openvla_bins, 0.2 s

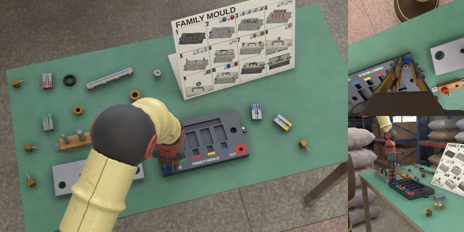R -17 152 1437, -1 41 91, -100 -7 2, 24. Base. Camera 1433, 1 -41 -91

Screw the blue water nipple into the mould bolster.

128 128 128 128 128 128 66 128 128 128
